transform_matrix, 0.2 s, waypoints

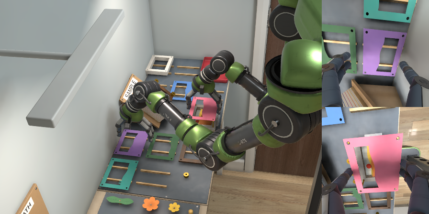R 376 -300 72, 0 0 -100, -100 -2 0, 104, tips 0 -60 146, 12 61 147, -12 61 147. L 615 -118 52, 0 0 -100, 100 2 0, 113, tips 0 66 146, 12 -64 147, -12 -64 147. Base. Camera 158 946 1128, 24 -74 -63, -97 -24 -8
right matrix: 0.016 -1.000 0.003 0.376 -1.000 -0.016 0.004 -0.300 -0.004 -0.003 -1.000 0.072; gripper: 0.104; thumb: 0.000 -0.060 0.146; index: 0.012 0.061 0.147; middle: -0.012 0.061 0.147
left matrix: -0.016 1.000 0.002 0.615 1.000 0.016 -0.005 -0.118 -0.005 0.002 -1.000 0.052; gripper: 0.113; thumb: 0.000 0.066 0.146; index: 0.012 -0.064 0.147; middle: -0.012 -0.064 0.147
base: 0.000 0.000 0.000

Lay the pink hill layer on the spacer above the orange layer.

right matrix: 0.025 -1.000 0.001 0.376 -1.000 -0.025 0.002 -0.300 -0.002 -0.001 -1.000 0.067; gripper: 0.090; thumb: 0.000 -0.055 0.147; index: 0.012 0.057 0.147; middle: -0.012 0.056 0.148
left matrix: -0.017 1.000 0.000 0.615 1.000 0.017 -0.001 -0.118 -0.001 0.000 -1.000 0.052; thumb: 0.000 0.065 0.146; index: 0.012 -0.063 0.147; middle: -0.012 -0.063 0.147
